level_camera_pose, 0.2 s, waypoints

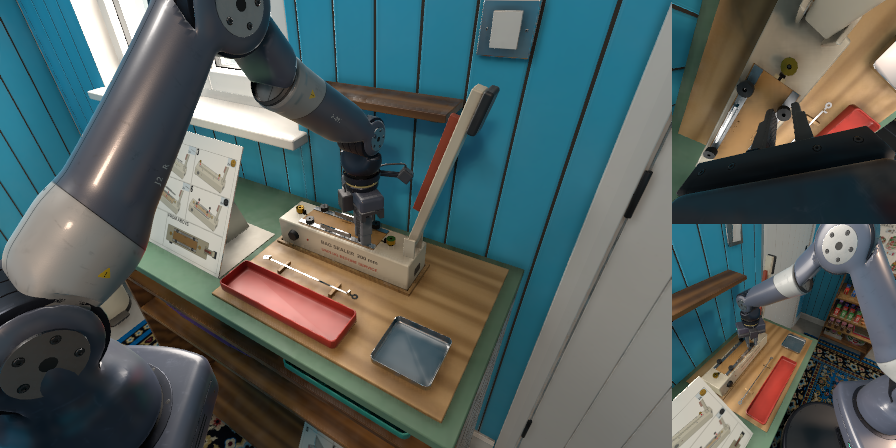R 28 495 637, 0 100 0, 31 0 -95, 24. Base. Camera 600, -3 59 81, 100 6 0
R507624409500600500531500405024 B500500500

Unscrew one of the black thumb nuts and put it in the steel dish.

R507624409500600500481500402023
